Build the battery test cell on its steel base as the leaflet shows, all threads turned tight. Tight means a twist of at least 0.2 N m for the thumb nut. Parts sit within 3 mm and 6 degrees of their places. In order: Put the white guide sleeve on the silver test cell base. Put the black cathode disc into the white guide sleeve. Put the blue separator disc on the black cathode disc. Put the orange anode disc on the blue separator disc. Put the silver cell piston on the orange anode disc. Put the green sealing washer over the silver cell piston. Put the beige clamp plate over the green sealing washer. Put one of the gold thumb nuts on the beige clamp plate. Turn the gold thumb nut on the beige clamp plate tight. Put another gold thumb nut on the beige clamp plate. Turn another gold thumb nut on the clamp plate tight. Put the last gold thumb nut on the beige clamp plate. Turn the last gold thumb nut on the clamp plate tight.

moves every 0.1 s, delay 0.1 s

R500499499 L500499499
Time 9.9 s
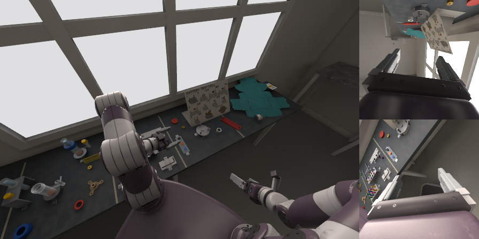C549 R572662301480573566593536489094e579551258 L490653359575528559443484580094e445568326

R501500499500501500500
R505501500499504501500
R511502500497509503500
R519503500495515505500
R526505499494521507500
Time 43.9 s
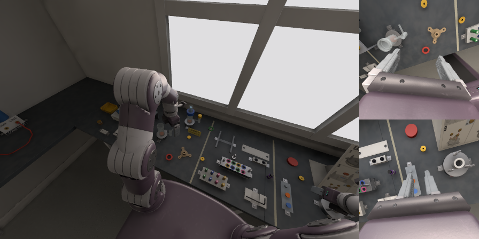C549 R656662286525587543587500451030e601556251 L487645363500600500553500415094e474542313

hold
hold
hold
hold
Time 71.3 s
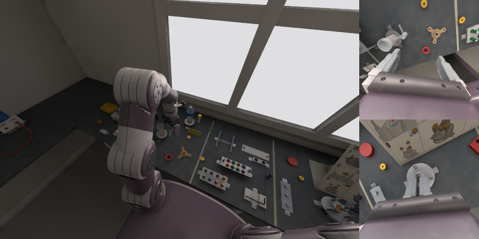C549 R694675274535586537575499434009e623577246 L486645363500600500553500415094e474542312

R499507503
R499508502
R499506501
R498506500
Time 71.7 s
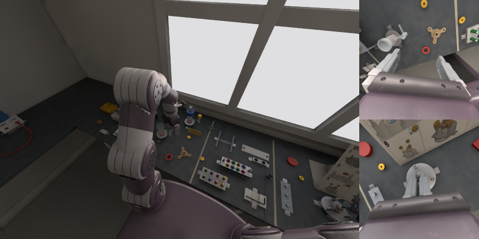C549 R694678274535586537575499434009e624579246 L486645363500600500553500415094e474542312

R498505500
hold
R499500499
hold
hold
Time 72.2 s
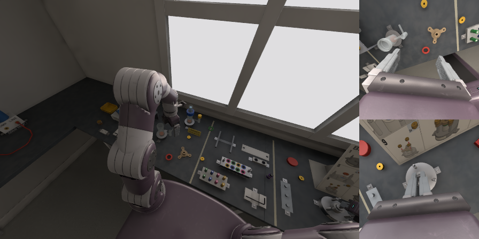C549 R694680275535586538575499434009e624581247 L487645363500600500553500415094e475542312

hold
R499499500500500500517
hold
hold
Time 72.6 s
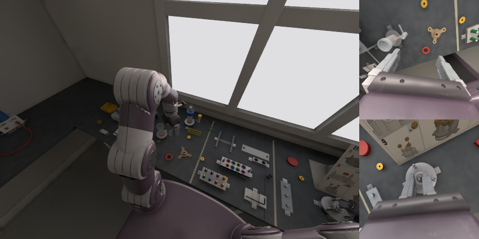C549 R694680274535586538575499434026e625581246 L487645363500600500553500415094e475542312

hold
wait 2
R498490499
R498481499500499500500
R496469502500497500500
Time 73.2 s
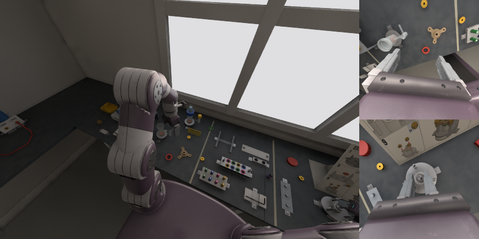C549 R694679274535586538575499434026e624580246 L486645363500600500553500415094e474542312

R491462507500494500500
R479465519500492500500
R469474530501490500538
R462484537501491500500
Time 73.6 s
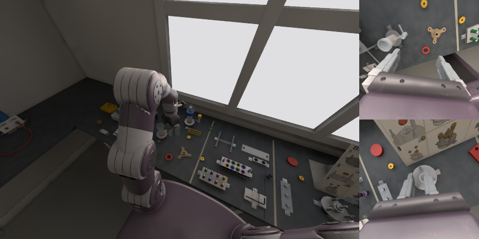C549 R690665278532586540579498439026e619570248 L486645363500600500553500415094e474542313

R460492538501492500500
R459497539501492500500
R459499539501491501500
R459500539501491501500
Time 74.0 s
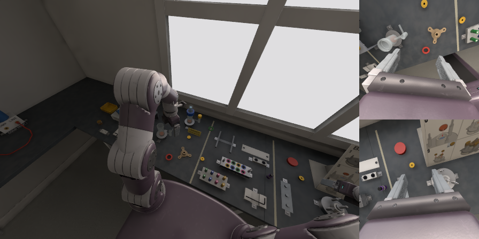C549 R675661294528585544586498449064e611563255 L487645363500600500553500415094e475542312

R459500539501491500500
R459500539501492500500
R459499539501492500500
R459499538501491500500
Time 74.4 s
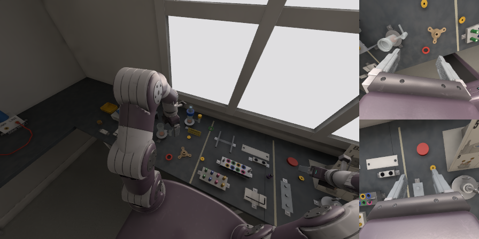C549 R658662311522585548592499460064e604560263 L487645363500600500553500415094e475542312

R459500538501491500500
R459500539501491500500
R460500538501491501500
R460499538501492501500
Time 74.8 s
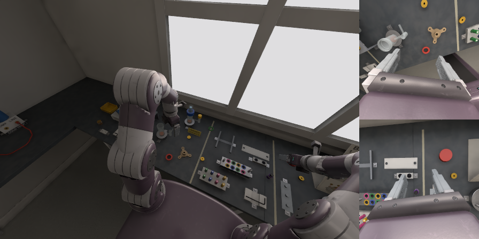C549 R641662327516585551596499472064e597559271 L487645362500600500553500415094e475542312

R460499538501492500500
R460499538501491500500
R460500538501491500500
R460500538501491501500
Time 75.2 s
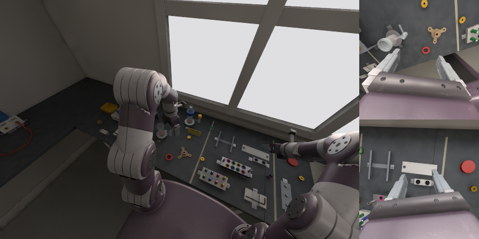C549 R625662343510584553599499484064e590559279 L487645362500600500553500415094e475542312

R461499538501492501500
R461499538501492500500
R460500538501491500500
R460500538501491501500
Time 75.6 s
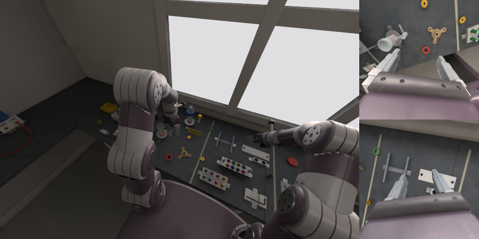C549 R608662360503584554600499495064e583561288 L487645362500600500553500415094e475542312

R461499538501492501500
R461499538502492500500
R461499538501491500500
R461499538501491500500
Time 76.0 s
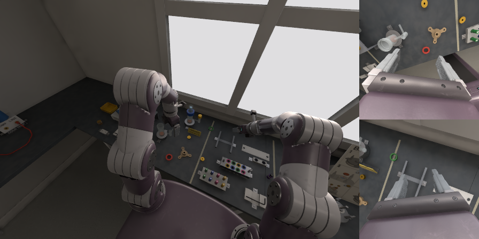C549 R591663376496584555600500508064e576565298 L487645362500600500553500415094e475542312

R462500538501492500500
R462504538501492501500
R462509537501491501500
R465519534502490501500
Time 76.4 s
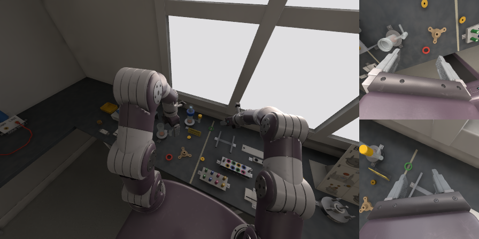C549 R574664392489583554598500520064e569572306 L487645362500600500553500415094e475542312

R470528530502489500500
R478536521502489500500
R487539513502491501500
R494534506501493501500
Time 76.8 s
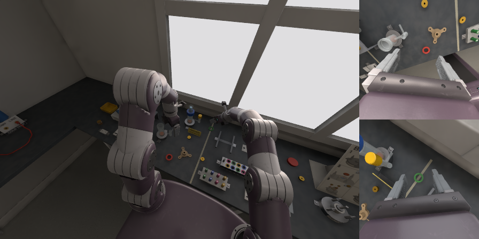C549 R561675404480583553594500535064e565589315 L487645362500600500553500415094e475542311

R499526501501496501500
R501517499501498500500
R501512499
R501506499
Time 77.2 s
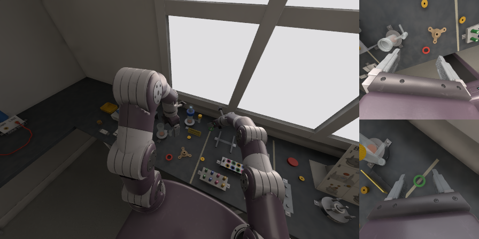C549 R559687406476582552591500542064e565601317 L487645362500600500553500415094e475542311

hold
hold
hold
hold
hold
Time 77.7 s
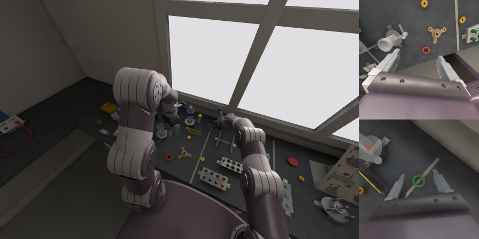C549 R559689406476582552591500542064e565603318 L487645362500600500553500415094e475542311

hold
hold
R501499498
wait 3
R498503498500500500488
R496507497
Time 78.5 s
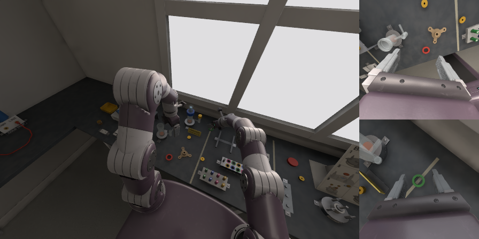C549 R560689406476582552591500542064e566603318 L487645362500600500553500415094e475542311

R496512496
R497513497
R499512498
R500508499
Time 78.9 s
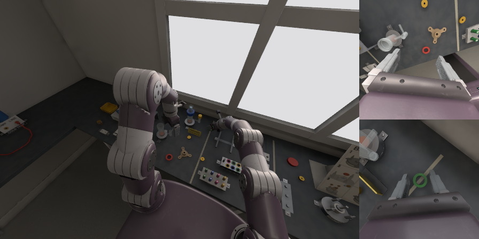C549 R558694405476582552591500542052e565606318 L487645362500600500553500415094e475542311

hold
R500500499
hold
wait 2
R501499498501500500485
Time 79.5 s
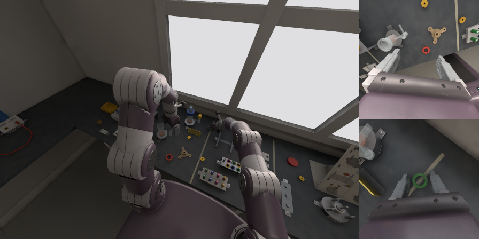C549 R558696405476582552591500542052e565608318 L487645362500600500553500415094e475542311

hold
hold
hold
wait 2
R500491499
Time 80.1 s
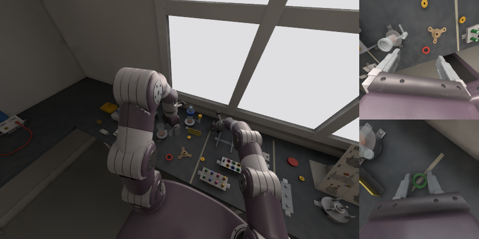C549 R558696405476582552591500542039e565608318 L487645362500600500553500415094e475542311

R501482498500501500500
R505470494500505500500
R511464488500510500500
R521464480500512500500
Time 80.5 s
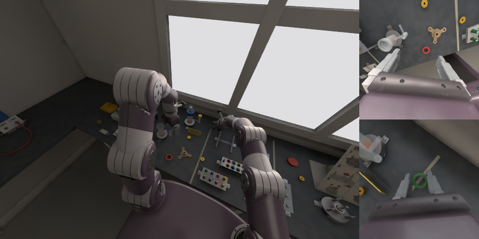C549 R559687404479582554593500537039e565601317 L487645362500600500553500415094e475542311

R530471470500512500500
R537481464500511500500
R540489461500510500500
R541495460499510500500e519479482
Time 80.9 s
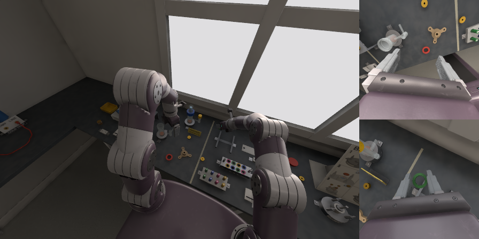C549 R573677392488581557598500521039e568583311 L487645362500600500553500415094e475542312

R541498459499510500500e519481481
R541499459500510500500
R540500460500510500500
R540498460500510500500
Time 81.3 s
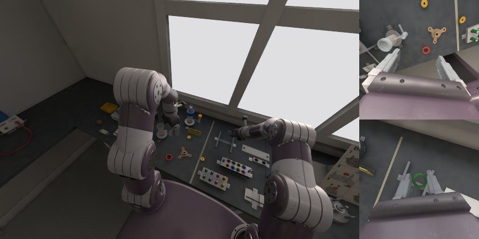C549 R589676376496582558600500507039e576575302 L487645362500600500553500415094e475542312

R541499459499510500500
R541499460499510499500
R541499460500510499500
R540499460500510500500
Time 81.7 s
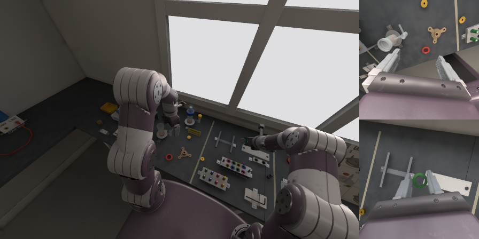C549 R607676360504582557600500493039e583572292 L487645362500600500553500415094e475542312

R540498460500510500500
R541498461499510499500
R541499460499511499500
R540499461500511500500
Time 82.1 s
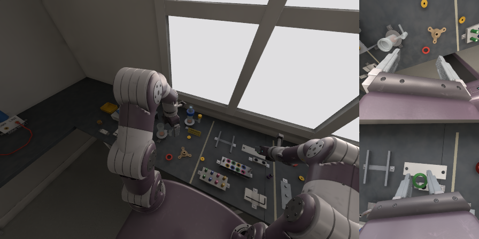C549 R624675344512582556598500479039e590570282 L487645362500600500553500415094e475542312

R540498460500510500500
R541498460499510499500
R541498460499510499500
R540498460500510500500
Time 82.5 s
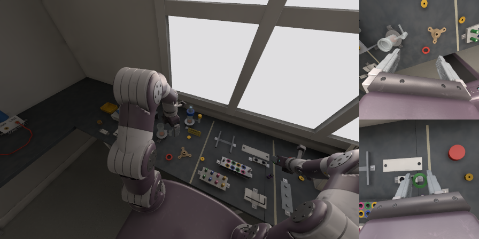C549 R641675328521582554594500465039e597569273 L487645362500600500553500415094e475542312

R540498461500510500500
R540499460499511500500
R540498460499511499500
R540498460500510499500
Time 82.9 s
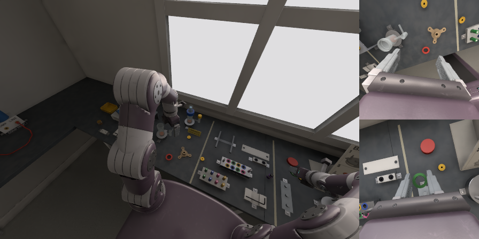C549 R657674311528582550587500451039e605570265 L487645362500600500553500415094e475542312

R540498460500510499500
R540498461499510500500
R540497461499510500500
R540497460500510499500
